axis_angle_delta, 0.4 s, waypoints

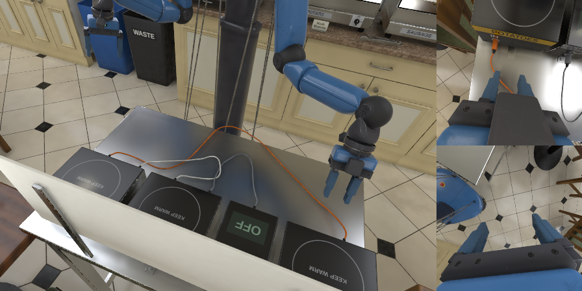R 354 -306 183, 20 -7 -98, 81 -55 20, 94. L 412 600 119, 44 10 -89, 21 -98 -1, 41. Base. Camera 915 509 680, -60 -33 -73, -54 84 7

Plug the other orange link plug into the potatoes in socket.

done
